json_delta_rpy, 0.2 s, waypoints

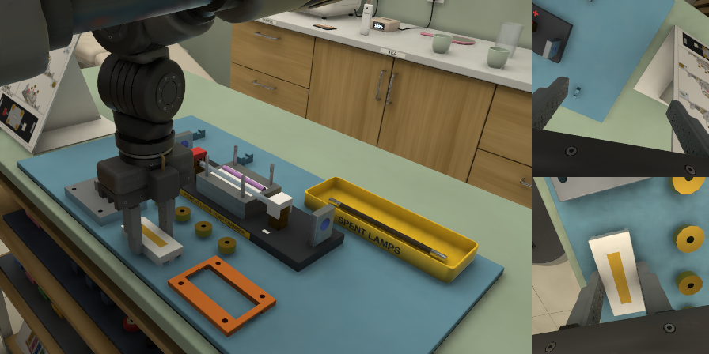R 438 -188 877, 0 0 -100, 97 -26 0, 37. L 626 70 1098, 0 0 -100, 0 100 0, 110. Camera 50 -554 1258, 78 40 -48, 49 -87 7

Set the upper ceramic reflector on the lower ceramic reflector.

{"right": {"position": {"x": 8.1, "y": -1.7, "z": 24.0}, "rotation": {"roll": 0.1, "pitch": 0.4, "yaw": 0.3}, "grip": 0.24}, "left": {"position": {"x": -0.1, "y": 0.0, "z": 0.4}}}
